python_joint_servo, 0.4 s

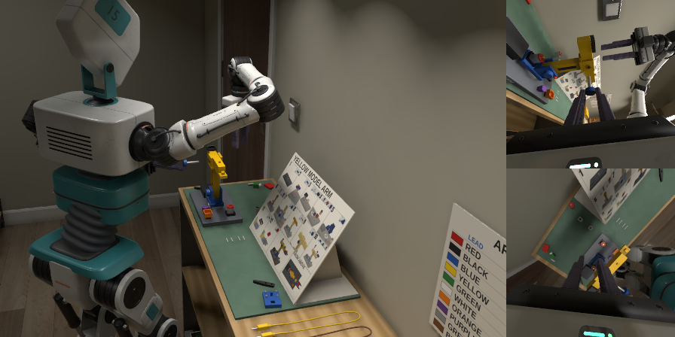R joints 139 56 -120 108 -62 95 150, 400 -290 1073, 0 0 -100, -97 26 0, 32. L joints 45 40 -82 131 33 -5 -73, 288 -128 1003, 9 -100 0, 0 0 100, 25. Torso joints 341. Base. Camera -1042 -1088 1706, 81 42 -40, 47 -88 3
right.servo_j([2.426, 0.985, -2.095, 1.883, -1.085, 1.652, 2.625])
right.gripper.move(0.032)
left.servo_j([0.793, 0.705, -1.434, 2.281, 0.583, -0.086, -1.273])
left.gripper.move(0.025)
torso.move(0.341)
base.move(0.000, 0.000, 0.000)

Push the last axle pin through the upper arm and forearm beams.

right.servo_j([2.427, 0.985, -2.095, 1.884, -1.085, 1.652, 2.626])
left.servo_j([0.839, 0.644, -1.444, 2.215, 0.599, -0.084, -1.255])
left.gripper.move(0.014)
